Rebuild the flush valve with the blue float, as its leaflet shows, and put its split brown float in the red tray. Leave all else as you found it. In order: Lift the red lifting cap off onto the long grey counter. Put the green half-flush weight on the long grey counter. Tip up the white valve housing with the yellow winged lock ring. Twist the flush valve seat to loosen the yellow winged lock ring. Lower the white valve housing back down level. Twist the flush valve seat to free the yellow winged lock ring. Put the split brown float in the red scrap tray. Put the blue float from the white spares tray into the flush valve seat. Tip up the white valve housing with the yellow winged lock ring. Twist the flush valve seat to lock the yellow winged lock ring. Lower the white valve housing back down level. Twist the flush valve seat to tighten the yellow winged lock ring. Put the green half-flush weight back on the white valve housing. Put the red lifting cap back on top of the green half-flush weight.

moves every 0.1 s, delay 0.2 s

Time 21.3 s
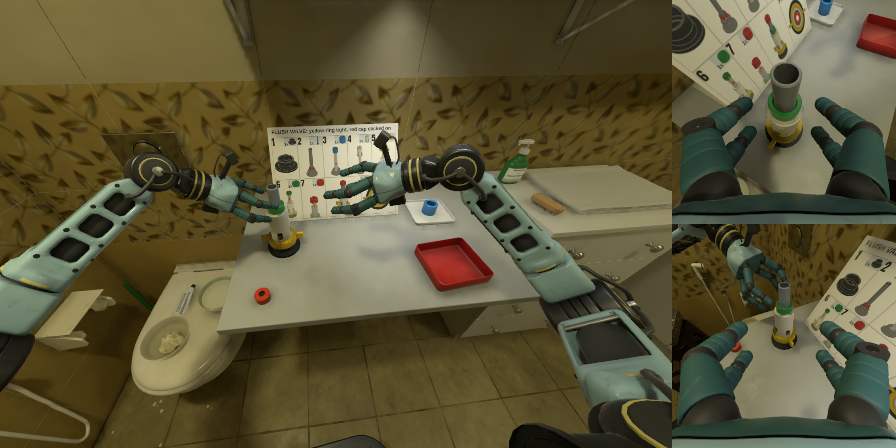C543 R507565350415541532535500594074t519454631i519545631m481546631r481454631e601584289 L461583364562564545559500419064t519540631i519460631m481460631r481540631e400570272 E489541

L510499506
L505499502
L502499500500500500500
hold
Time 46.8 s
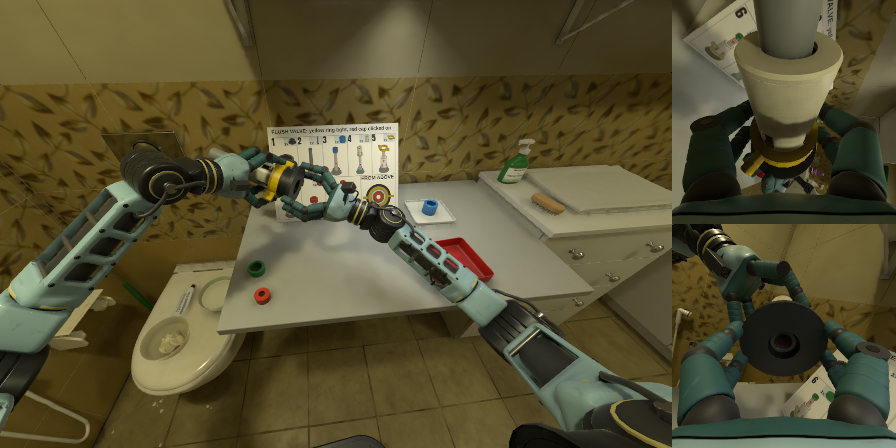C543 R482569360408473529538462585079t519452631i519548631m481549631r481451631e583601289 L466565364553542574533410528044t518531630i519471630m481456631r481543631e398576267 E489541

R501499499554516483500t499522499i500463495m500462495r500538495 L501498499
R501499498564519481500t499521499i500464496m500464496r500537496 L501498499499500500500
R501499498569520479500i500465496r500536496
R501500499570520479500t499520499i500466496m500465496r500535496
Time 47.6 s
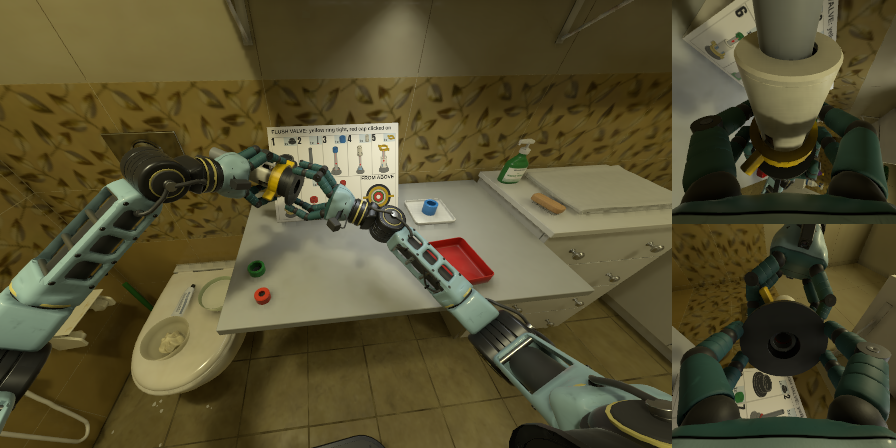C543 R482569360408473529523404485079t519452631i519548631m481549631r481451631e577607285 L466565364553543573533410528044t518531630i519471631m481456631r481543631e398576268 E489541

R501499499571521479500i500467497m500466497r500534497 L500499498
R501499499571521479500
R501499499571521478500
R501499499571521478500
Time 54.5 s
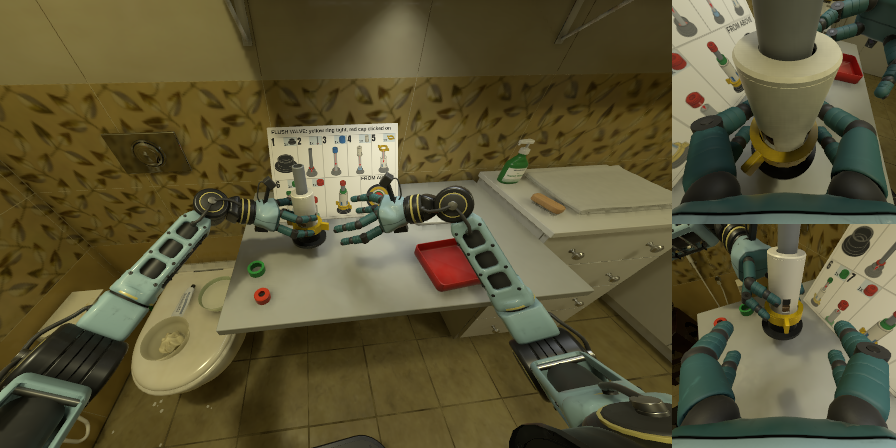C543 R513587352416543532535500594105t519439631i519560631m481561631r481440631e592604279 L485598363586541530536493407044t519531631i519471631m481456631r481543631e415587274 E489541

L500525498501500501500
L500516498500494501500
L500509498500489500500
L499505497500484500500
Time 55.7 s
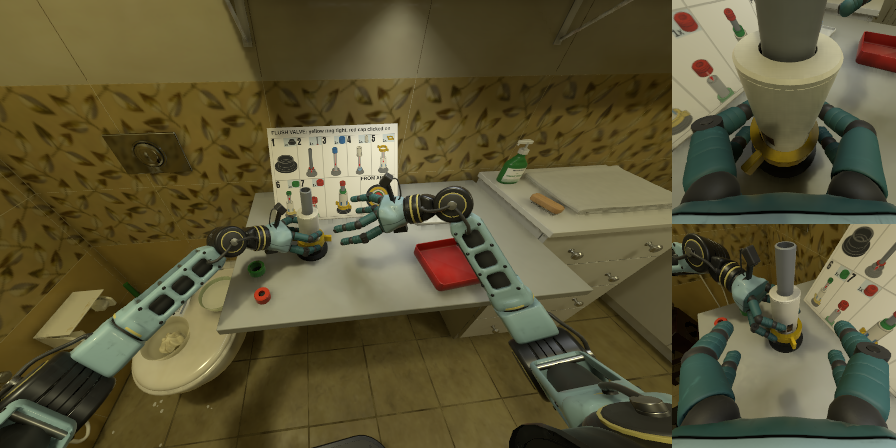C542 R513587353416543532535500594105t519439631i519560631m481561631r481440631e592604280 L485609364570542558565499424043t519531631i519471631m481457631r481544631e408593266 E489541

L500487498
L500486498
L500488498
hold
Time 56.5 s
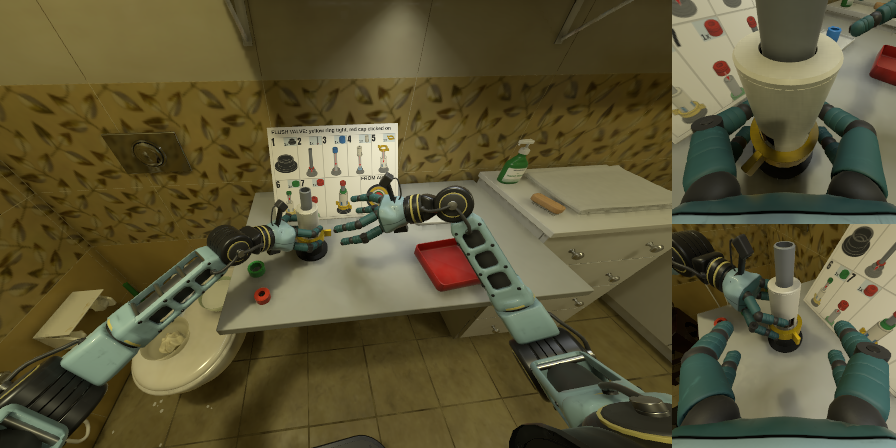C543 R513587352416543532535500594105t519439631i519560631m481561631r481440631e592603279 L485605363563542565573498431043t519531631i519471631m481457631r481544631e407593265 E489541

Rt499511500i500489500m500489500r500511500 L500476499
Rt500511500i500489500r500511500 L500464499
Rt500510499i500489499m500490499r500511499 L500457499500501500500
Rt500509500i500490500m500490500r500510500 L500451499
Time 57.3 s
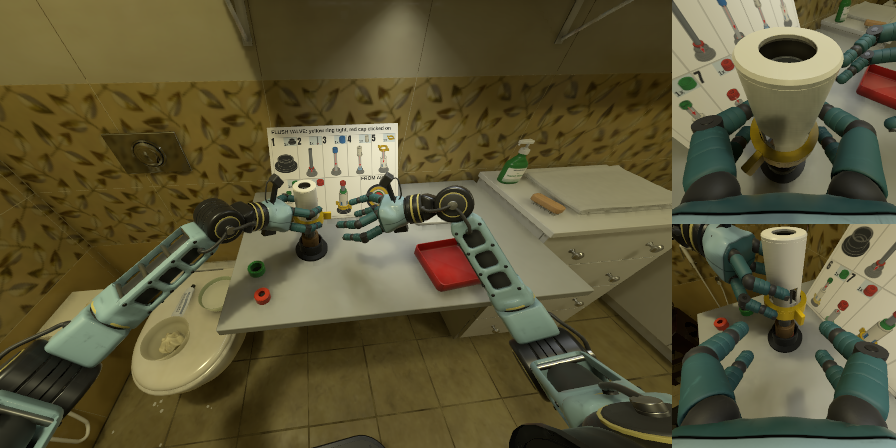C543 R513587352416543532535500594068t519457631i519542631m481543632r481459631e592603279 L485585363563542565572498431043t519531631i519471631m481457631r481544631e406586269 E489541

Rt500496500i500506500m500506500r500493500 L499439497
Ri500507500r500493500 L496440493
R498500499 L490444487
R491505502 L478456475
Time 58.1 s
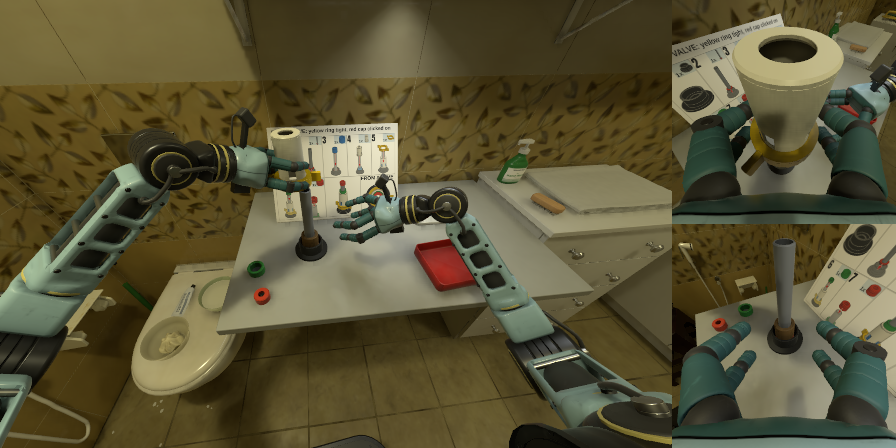C543 R509589354415543531535500594068t519458631i519542631m481542631r481459631e590604280 L477555354563541565572499431043t519531631i519471631m481457631r481544631e398573269 E489541

R473516509 L456490451
R483510505 L465492459
R491505502 L474494469
R497502501 L484496481
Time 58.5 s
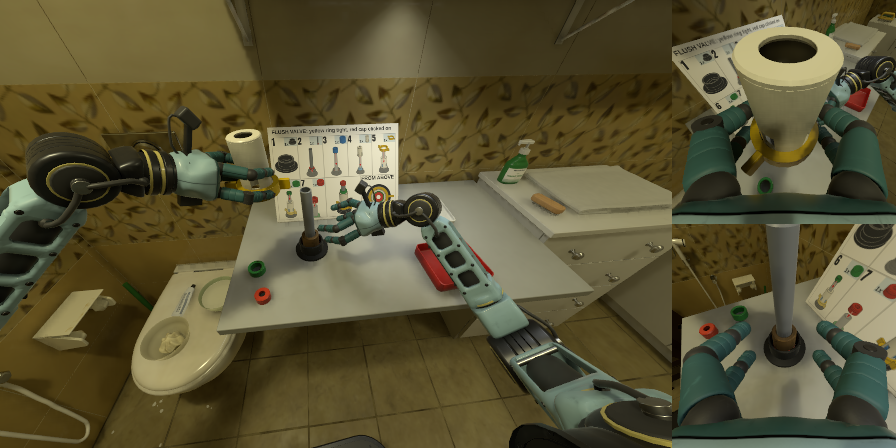C542 R500595358416544532535500594068t519458631i519542631m481542631r481458631e585605283 L463552340563541566572499431043t519531631i519471631m481457631r481544631e387573256 E489541

L491498489
R500500500
hold
hold
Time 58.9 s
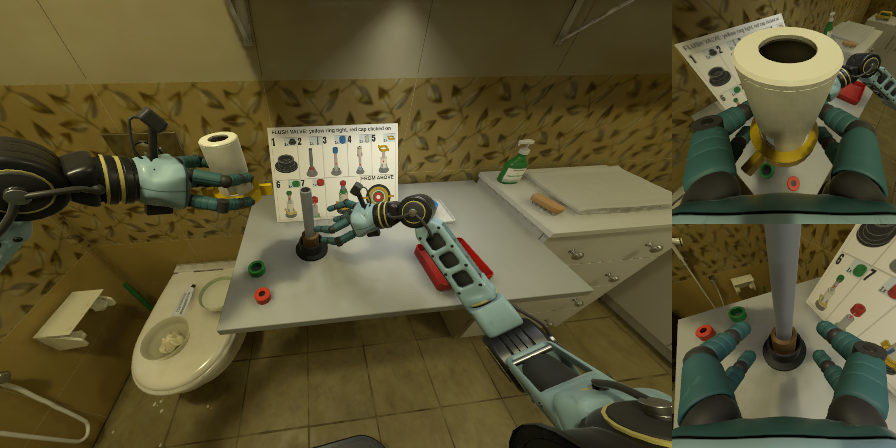C542 R499595358416544532536500593068t519458631i519542631m481542631r481458631e584605284 L459551335563541565572499431043t519531631i519471631m481457631r481544631e384572250 E489541

hold
R494505501e491503501
R487510504
R480516506500499500500
R476519508
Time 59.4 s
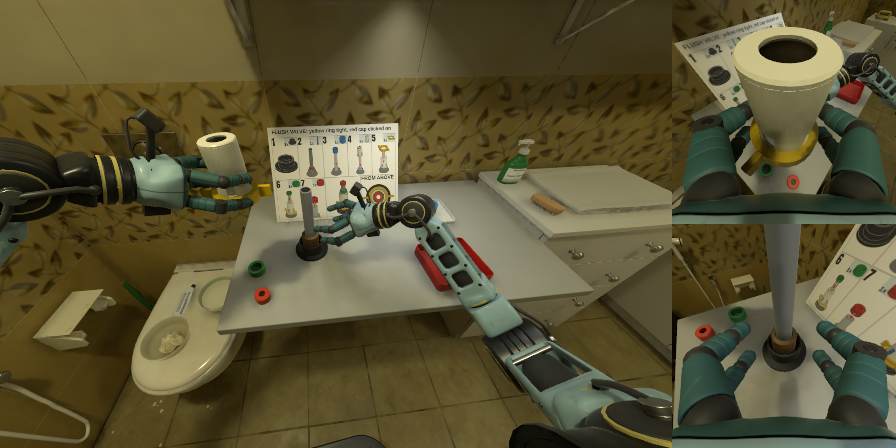C542 R498596358416544532536500593068t519458631i519542631m481542631r481458631e582606284 L458551335564541565572499431043t519531631i519471631m481457631r481544631e384572250 E489541

R474520509
R474521508
R478518507
R482514505
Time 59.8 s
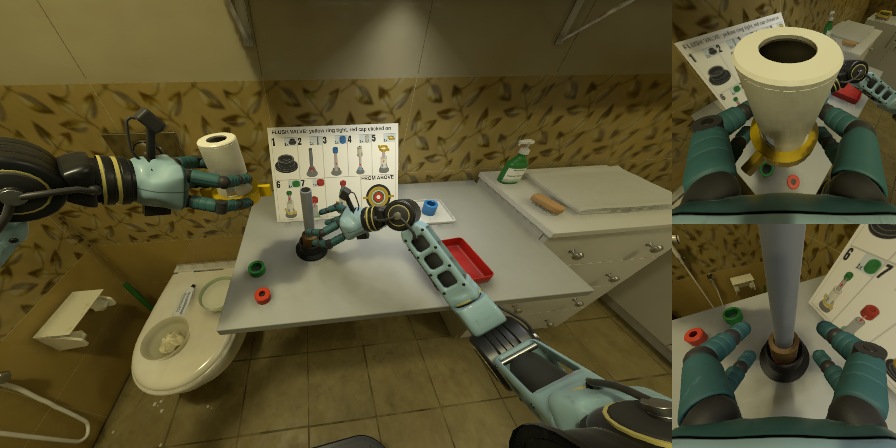C542 R490603361416544531535500594068t519458631i519542631m481542631r481458631e576607285 L459551335564542565572499431043t519531631i519471631m481457631r481544631e384572250 E489541

R489509503
R493505501
hold
R499501500
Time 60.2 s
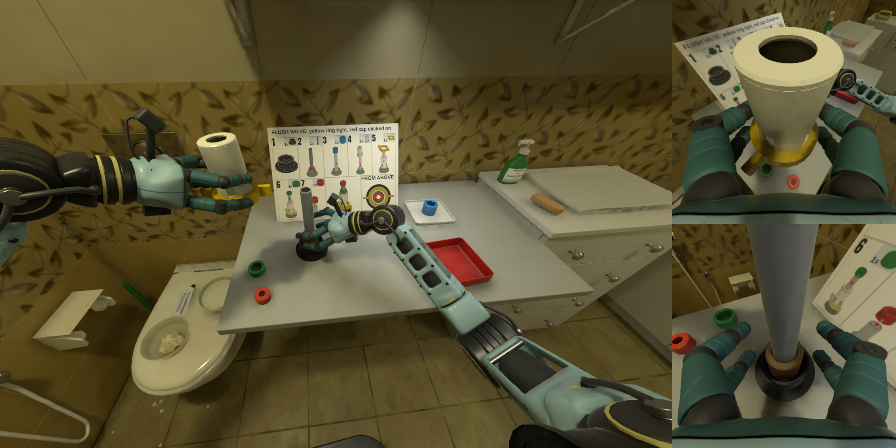C542 R486606363416544531535500594068t519458631i519542631m481542631r481458631e573607286 L459551335564541565572499431043t519531631i519471631m481457631r481544631e384572250 E489541

hold
hold
hold
Rt500506500i500494500m500495500r500506500
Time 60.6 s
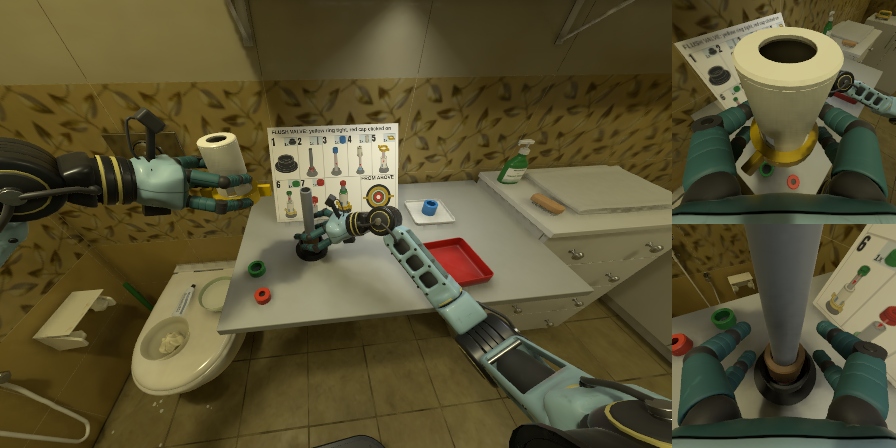C542 R485607363416544531535500594068t519458631i519542631m481542631r481458631e573607286 L459551335564541565572498431043t519531631i519471631m481457631r481544631e384572250 E489541

Rt500512500i500488500m500489500r500512500
Rt500512500i500488500m500489500r500512500
Rt500507500i500490500m500489500r500510500
Rt500507499i500490498m500490498r500510498
Rt500503500i500496500m500496500r500504500
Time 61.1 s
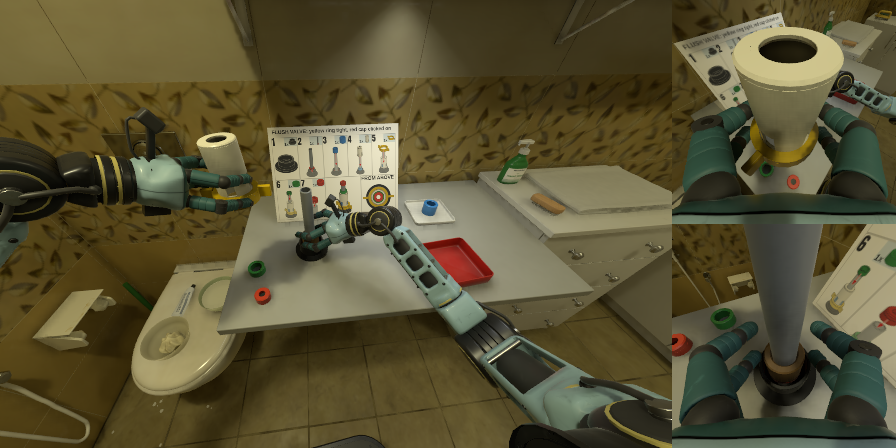C542 R485607363416544531535500594047t519469631i519532631m481533631r481468631e573607286 L459551335564541565572498431043t519531631i519471631m481457631r481544631e384572250 E489541

Rt500507499i500490498m500488498r500512498
Rt500513497i500480494m500476493r500524493
R501497499t500515495i500476491m500471490r500528490
R501486499t500495501i500507502m500497500r500502500
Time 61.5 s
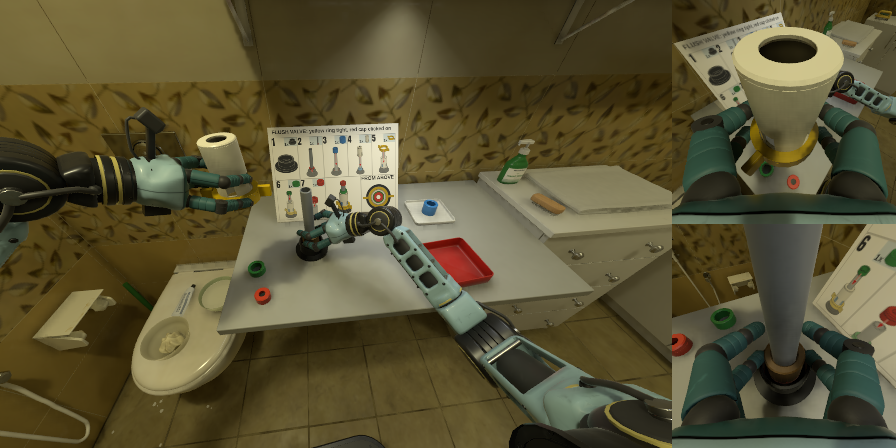C542 R485607363416544531535500594032t519475630i519523630m481530631r481471631e573607286 L459551335564541565572498431043t519531631i519471631m481457631r481544631e384572250 E489541

R501473499i500516504
R501457499t500488504i500521505m500497500e496489514
R501447499t500496502i500509502r500504500
R501440499t500499500i500502500m500495499
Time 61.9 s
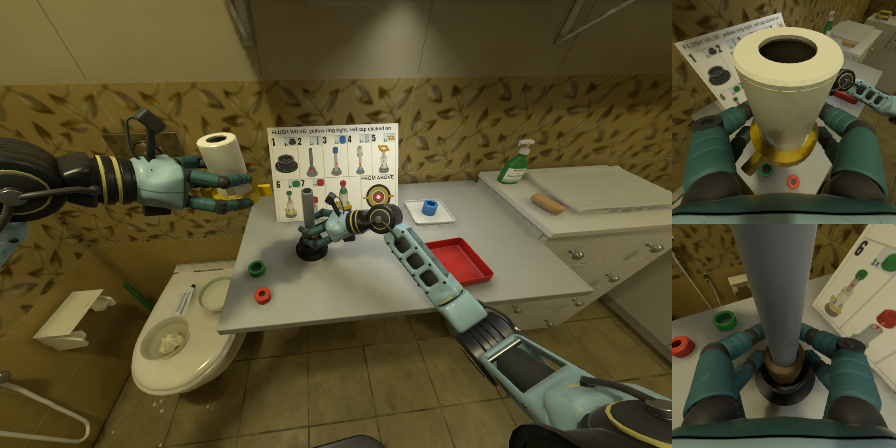C542 R485603363416544531535500594032t519475630i519523630m481530632r481470631e573605288 L459551335564541565572498431043t519531631i519471631m481457631r481544631e384572250 E489541

R500437499m500494499r500505499
R501436499r500506499
R501436498i500499500m500493499e491473524
R501436498r500507499e489472523
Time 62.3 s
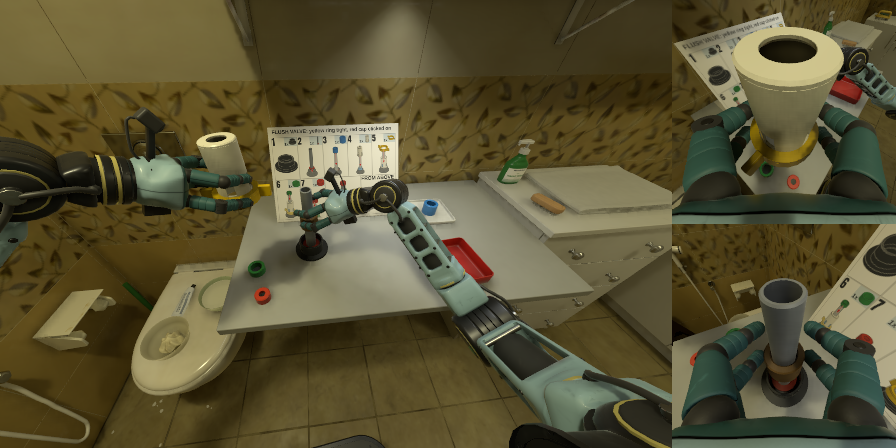C542 R485585363416544532535500594039t519473631i519528631m481530631r481470632e571599295 L459551335564541565572498431043t519531631i519471631m481457631r481544631e384572250 E489541

R501436498m500492498
R506438498500502501500r500508498
R514443496500505501500m500491498
R533461493500511501500m500491499r500509498
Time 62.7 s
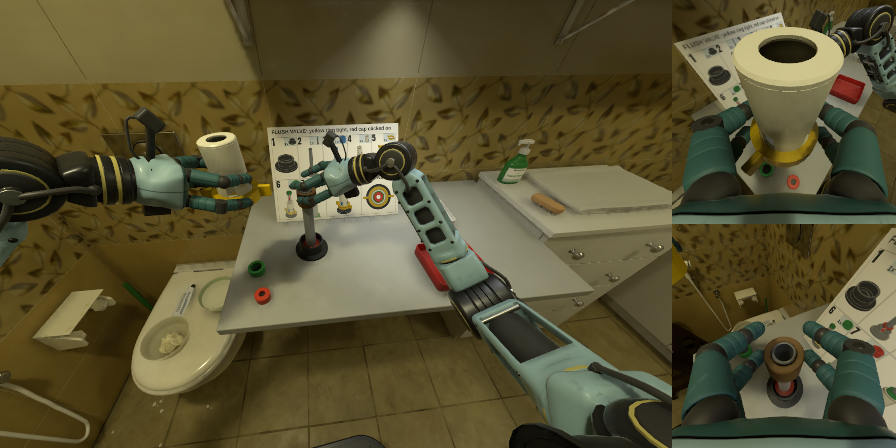C542 R485566363416544531535500594038t519473631i519527631m481529631r481470632e569590302 L459551335564541565572499431043t519531631i519471631m481457631r481544631e384572250 E489541

R551479490500517500500e529503492
R565494488500521500500r500510498e540514482
R572502486500524500500m500490498e544518476
R574505486500525500500e546517472
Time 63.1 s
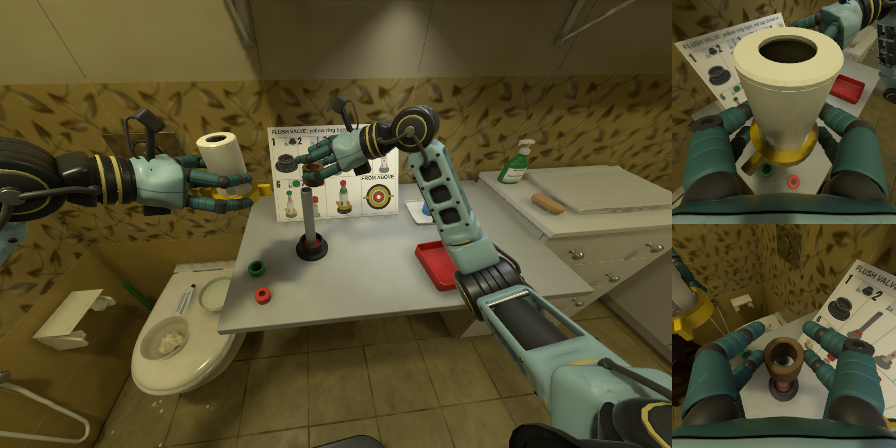C543 R495554362420544541546500589038t519473631i519527631m481529631r481470631e576588302 L459551335564541565572498431043t519531631i519471631m481457631r481544631e384572250 E489541

R574506486500525500500m500489498r500511498e545515469
R573507486500524499500e542513467
R573509486500524499500m500488498r500512498e539512464
R573513486500522499500e536514460
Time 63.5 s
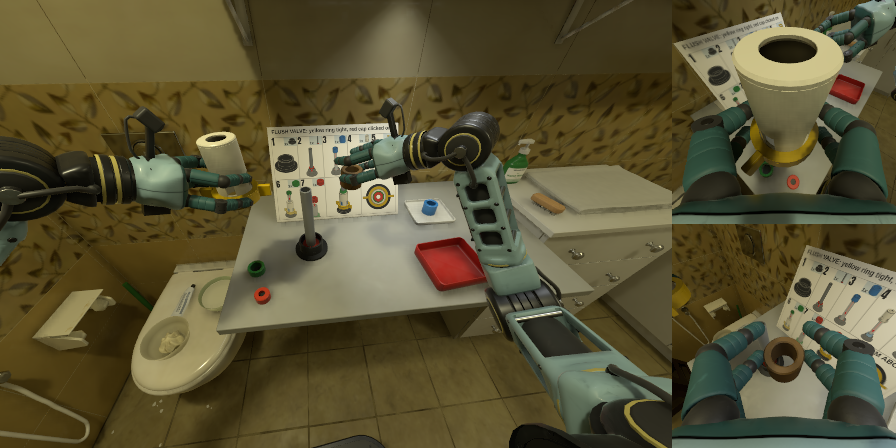C542 R520555358435543562569501572038t519473631i519527631m481529632r481471631e589593292 L458551335564541565572498431043t519531631i519471631m481457631r481544631e384572250 E489541

R571519487500519499500m500488497e531517455
R569526488499515499500m500487497r500513497e524522450
R566533489499511499500e516526445
R563540489499508499500m500487497r500514497e507529442
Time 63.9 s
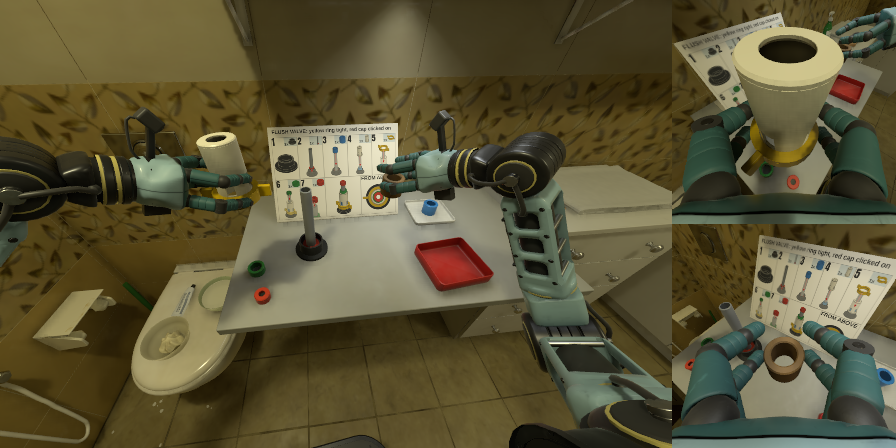C542 R539559354448543574582500558038t519473631i519527631m481529632r481471631e599599279 L458551335564541565572498431043t519531631i519471631m481457631r481544631e384572250 E489541

R561546490e500530440
R560549490m500486497e494528442
R559551490r500515496
R557551490m500485496
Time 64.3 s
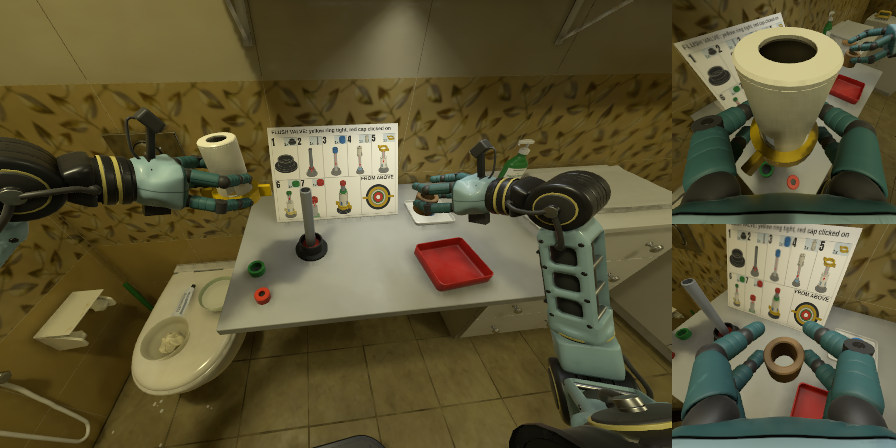C542 R558571352453543577586501551038t519473631i519527631m481529631r481471631e599608262 L458551335564541565572498431043t519531631i519471631m481457631r481544631e384572250 E489541

R554549491
R545540492r500516496
R534530494
R521519496m500484496
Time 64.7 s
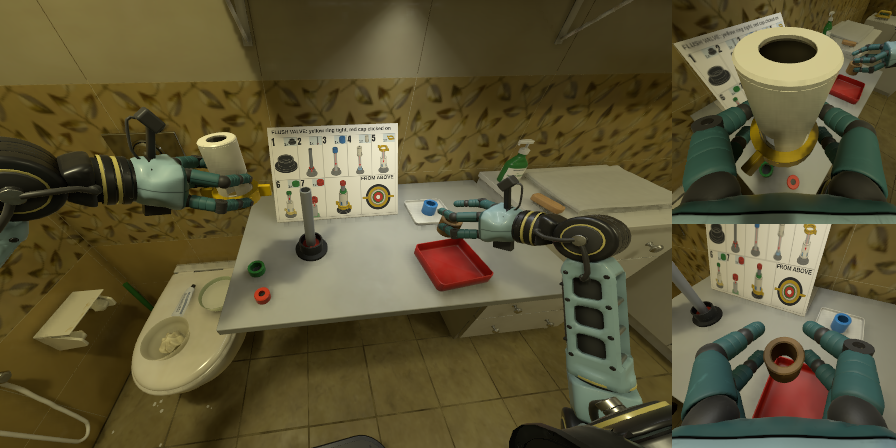C542 R575585349454543577586501551038t519473631i519527631m481529631r481471631e596613248 L458551335564541565572498431043t519531631i519471631m481457631r481544631e384572251 E489541

R512511497r500517496
hold
Rm500483495
hold
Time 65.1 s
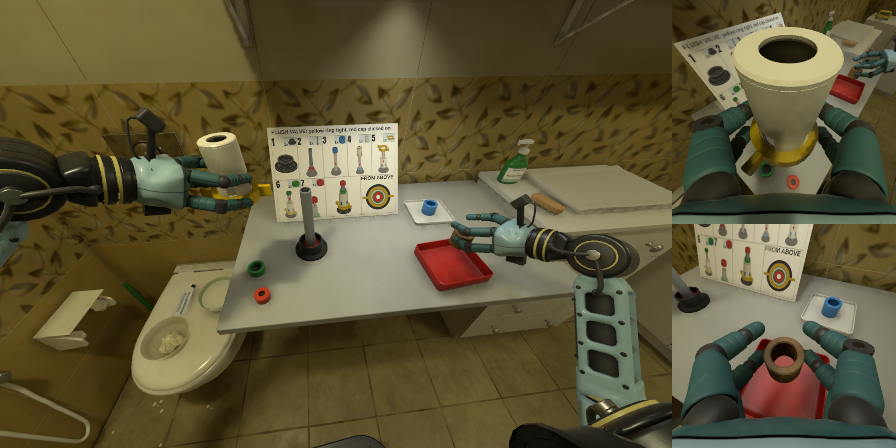C542 R582592348454544577586500551038t519473631i519527631m481529631r481471631e595613245 L458551335564542565572499431043t519531631i519471631m481457631r481544631e384572251 E489541

Rm500482495r500518496
hold
hold
R499512499m500482495r500519495
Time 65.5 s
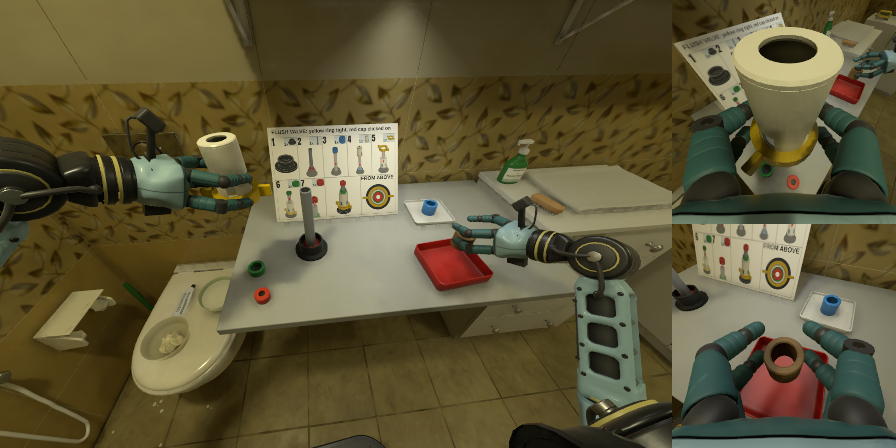C542 R582592348455544577586500550038t519473631i519527631m481529631r481471631e595613245 L458551335564542565572499431043t519531631i519471631m481457631r481544631e384572251 E489541

R497526498e486508489
R496542498m500481495
R496551497r500520495
R497548498
R499538498m500480495
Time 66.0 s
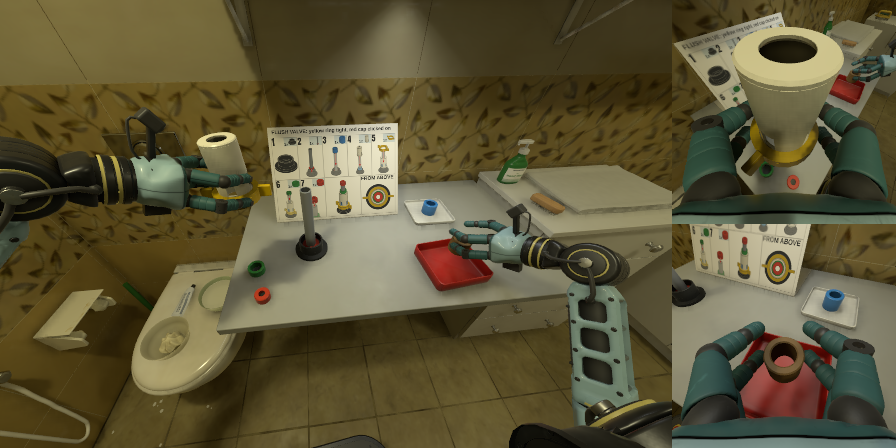C542 R582600348455544577586500550038t519473631i519527631m481529631r481471631e591616240 L458551335564542565572499431043t519531631i519471631m481457631r481544631e384572251 E489541

R500524498r500521495
Rm500480494 Lt499483496i501527492m501542489r501457489
Rm500479494
Rr500521494
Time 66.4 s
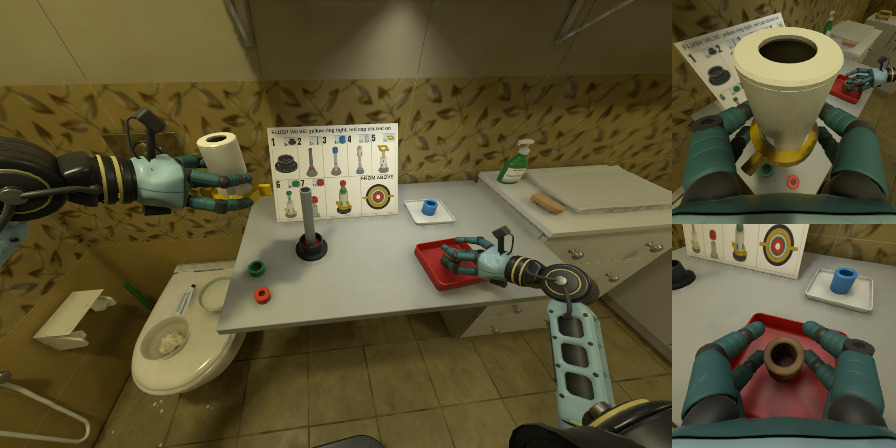C542 R581611348455544578586500550038t519473631i519527631m481529631r481471631e587617237 L458551335564542565572499431043t519531631i519471631m481457631r481544631e384572251 E489541

hold
Rr500522494
Rt500493500i500507500m500485495r500515495
Rt500485500i500515500m500495498r500505498
Rm500497498r500503498
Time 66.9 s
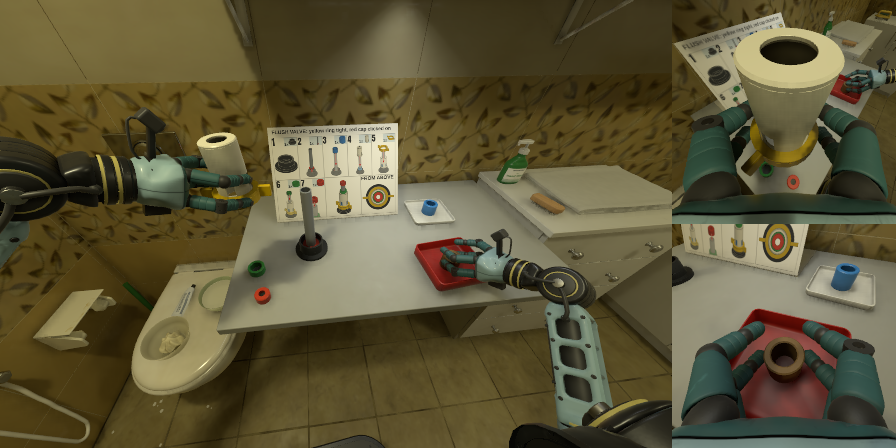C542 R581612347455544577586500550040t519472631i519528631m481529631r481471631e588617237 L458551335564541565572499431043t518531631i519472631m481457631r481544631e384572251 E489541

Rm500499499r500501499
Rm500501500r500499500
Rm500503500r500497500
Rm500505500r500495500
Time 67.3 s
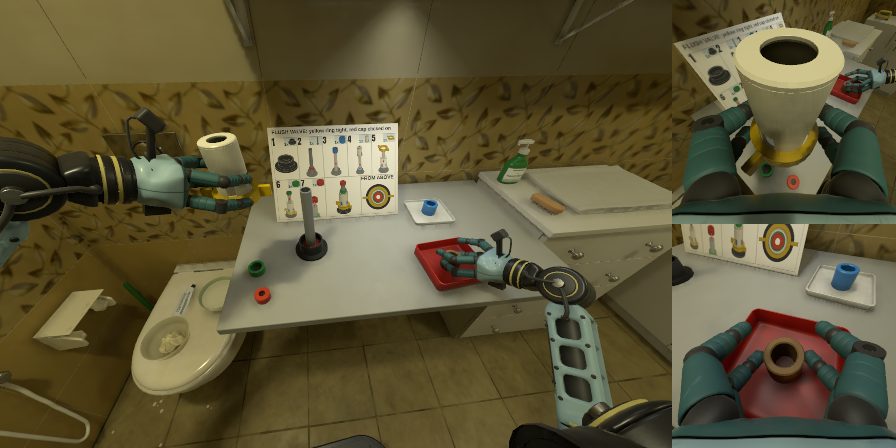C542 R581612347455544577586500550067t519458631i519541631m481531630r481469631e587617237 L458551335564541565572499431043t518531631i519472631m481457631r481544631e384572251 E489541

Rm500507500r500493500
Rm500509501r500491500
Rr500492500
hold
Rm500503500
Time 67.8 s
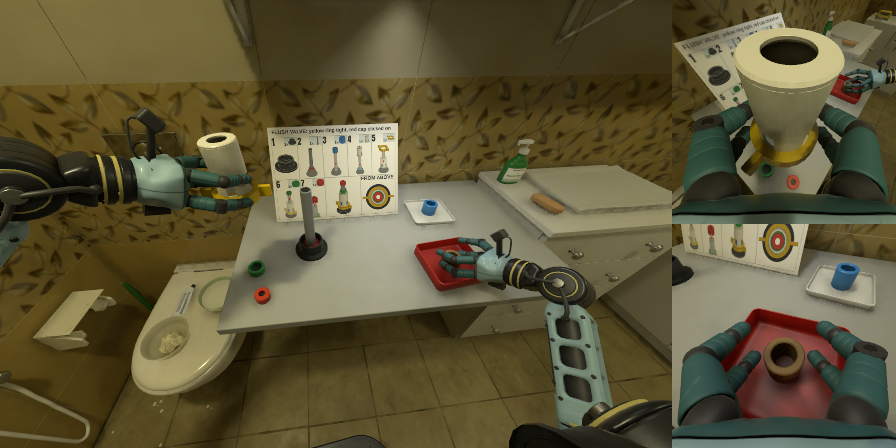C542 R581612347455544577586500550068t519458631i519542631m481538631r481462631e587617236 L458551335564541565572499431043t518531631i519472631m481457631r481544631e384572251 E489541

R500498499
R500488499
R500475499e506498510
R500459500e513495517
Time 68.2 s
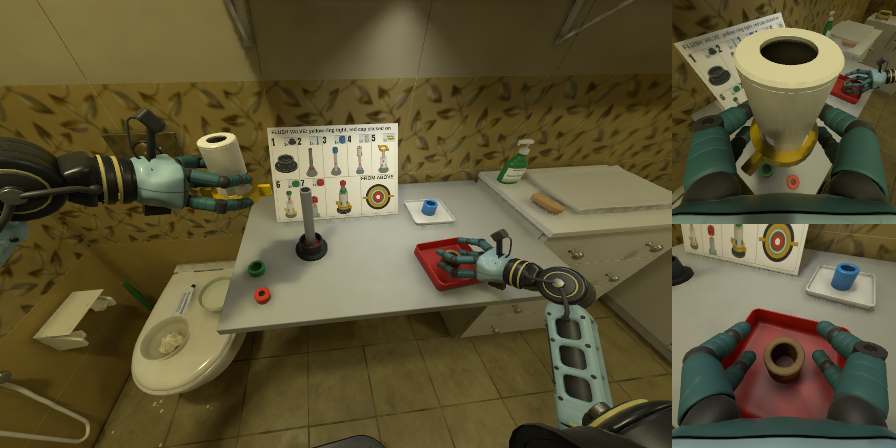C542 R581612347455544577586500550068t519458631i519542631m481542631r481458631e588617237 L458551335564541565572499431043t518531631i519472631m481457631r481544631e384572251 E489541

R500446501e519492525
R501440509500501500500e525487535
R504440519e527483543
R507453536501503500500
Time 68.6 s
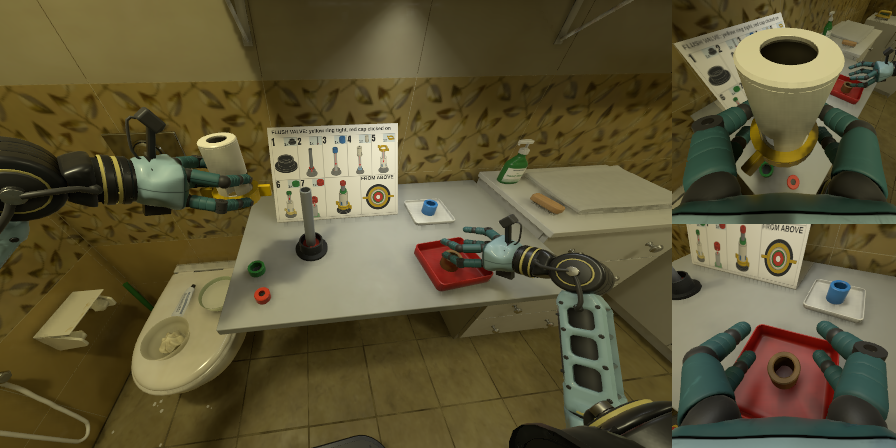C542 R581598348455544577586500550068t519458631i519542631m481542631r481458631e593615243 L458551335564541565572499431043t518531631i519472631m481457631r481544631e384572251 E489541

R510468549501504500500
R511485559501506500500
R512496564501506500500e507481547
R513503566501507500500e501482546
